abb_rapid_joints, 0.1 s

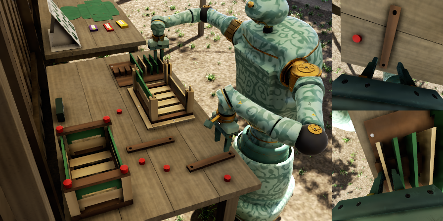R joints 134 93 -124 101 -126 105 65, 407 -545 47, 0 0 -100, 100 0 0, 24. L joints 93 60 -80 129 124 -115 110, 417 239 66, 0 0 -100, 6 -100 0, 54. Torso joints 216. Base. Camera 918 1011 869, -27 -76 -59, -94 34 0
T_ROB_R: MoveAbsJ [133.8,93.4,-123.8,100.7,-125.6,104.8,64.7], vmax, fine, tool0;
T_ROB_R: g_MoveTo 23.8;
T_ROB_L: MoveAbsJ [93.4,59.8,-80.4,129.0,124.2,-114.7,110.3], vmax, fine, tool0;
T_ROB_L: g_MoveTo 54.3;
Set_torso [216.4];
Set_base [0.0,0.0,0.0];

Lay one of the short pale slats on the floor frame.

T_ROB_R: MoveAbsJ [133.8,93.5,-123.7,100.8,-125.7,105.0,64.6], vmax, fine, tool0;
T_ROB_R: g_MoveTo 0.0;
Set_base [0.0,0.1,0.0];
